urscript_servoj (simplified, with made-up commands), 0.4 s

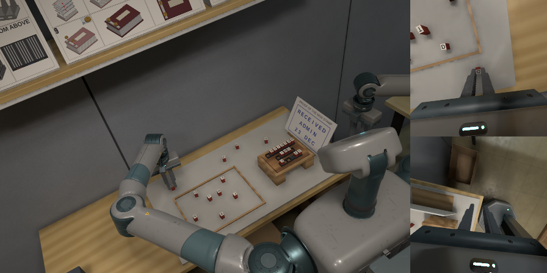R joints 98 78 -88 135 99 -96 142, 396 -389 960, -1 0 -100, -100 -10 1, 28. L joints 90 39 -97 77 -88 83 -148, 711 302 857, 0 0 -100, 11 99 0, 15. Torso joints 646. Base. Camera -229 418 1968, 69 -23 -69, -46 -87 -17
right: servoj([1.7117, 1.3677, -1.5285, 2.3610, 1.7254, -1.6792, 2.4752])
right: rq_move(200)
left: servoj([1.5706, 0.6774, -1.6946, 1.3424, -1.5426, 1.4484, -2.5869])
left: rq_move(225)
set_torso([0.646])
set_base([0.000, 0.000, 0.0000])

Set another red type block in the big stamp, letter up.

right: servoj([1.7116, 1.3686, -1.5284, 2.3614, 1.7254, -1.6790, 2.4747])
left: servoj([1.6159, 0.6680, -1.6810, 1.4129, -1.5277, 1.4878, -2.3935])
left: rq_move(237)
set_base([0.000, 0.000, -0.0003])
